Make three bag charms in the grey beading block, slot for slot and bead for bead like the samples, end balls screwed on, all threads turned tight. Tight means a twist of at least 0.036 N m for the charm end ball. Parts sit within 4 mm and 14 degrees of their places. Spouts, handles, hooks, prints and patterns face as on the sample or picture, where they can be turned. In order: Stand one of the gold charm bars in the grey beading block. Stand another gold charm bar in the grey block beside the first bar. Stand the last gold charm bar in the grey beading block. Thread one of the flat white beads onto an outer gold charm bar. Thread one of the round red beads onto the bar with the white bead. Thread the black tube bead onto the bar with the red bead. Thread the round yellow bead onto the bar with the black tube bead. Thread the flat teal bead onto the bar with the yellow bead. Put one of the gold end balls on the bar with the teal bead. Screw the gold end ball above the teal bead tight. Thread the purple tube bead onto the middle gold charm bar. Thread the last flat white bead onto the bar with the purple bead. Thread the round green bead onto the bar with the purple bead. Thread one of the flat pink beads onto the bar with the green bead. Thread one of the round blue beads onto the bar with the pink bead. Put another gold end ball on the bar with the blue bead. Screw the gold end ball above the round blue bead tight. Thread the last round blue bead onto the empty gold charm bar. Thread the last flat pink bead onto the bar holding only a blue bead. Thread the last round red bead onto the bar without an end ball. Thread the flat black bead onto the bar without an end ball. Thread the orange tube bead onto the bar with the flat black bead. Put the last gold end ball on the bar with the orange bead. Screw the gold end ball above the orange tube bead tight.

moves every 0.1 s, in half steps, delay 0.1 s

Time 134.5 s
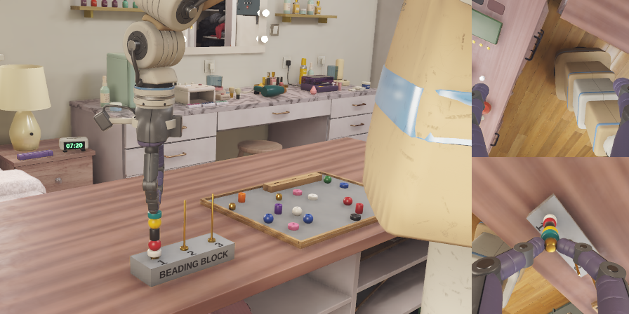C515 R472570455500600501510499599010t500487645i500514646e517472473 L436524360500600500535500594126t500575646i500426647e473446321

R504498501499596502500
R504498501500606500500
R504498501500608500500
R504498499500608500500
R504498499500606500500
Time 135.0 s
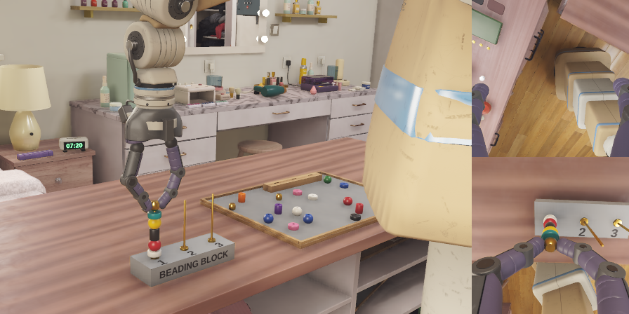C515 R472570455500600500587500550010t500486646i500513646e517478476 L436524360500600500535500594126t500575646i500426647e473446321

R504498501500606500500e497516497
R504496501500606500500e498506495
R504496499500606500500e496500494
R504496499500606500500e496498494
R504498499500606500500
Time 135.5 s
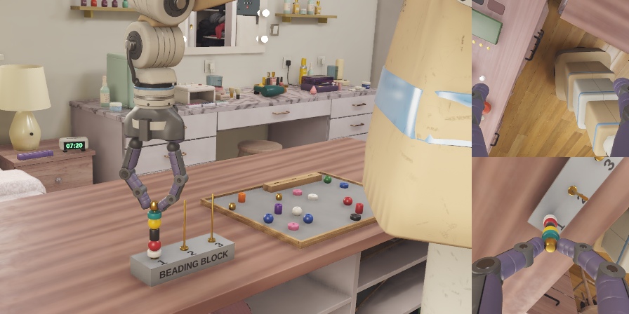C515 R472570455500600500590500456010t500486646i500513646e517479476 L436524360500600500535500594126t500575646i500426647e473446321

R504498501500608500500e498506495
R506498502500606500500e497500497
R504496501502606501500e496498492
R504496499500608500500e498500493
R504496499500606500500e498502493
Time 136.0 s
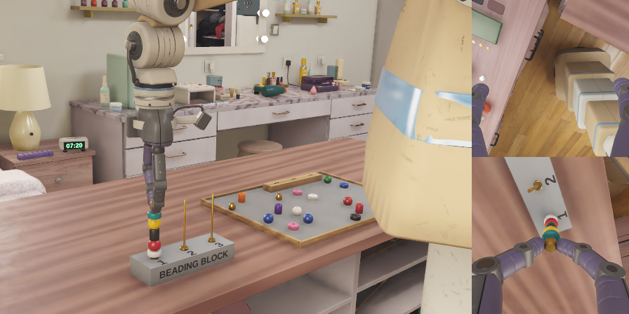C515 R472570455500600500513500401010t500486646i500513646e517479476 L436524360500600500535500594126t500575646i500426647e473446321

R504498501500606500500e498502493
R504498501500608500500e496500494
R504496501499606502500
R506498500500606500500e499504496
R506498500500604500500e498500495
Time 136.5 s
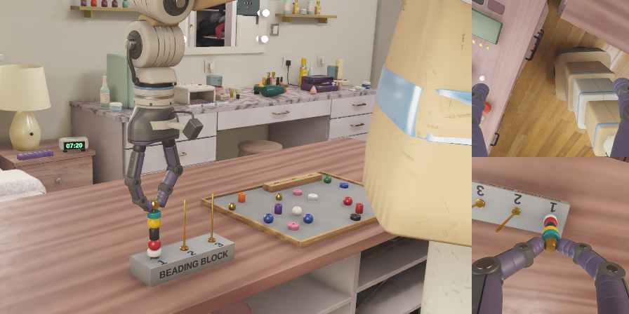C515 R472570455500600500425500434010t500486646i500513646e517480476 L436524360500600500535500594126t500575646i500426647e473446321

R503496499500606500500e499502491
R504498501500608500500e498502493
R504498499500604500500
R504498501500586500500e498506495
R506498502500566500500
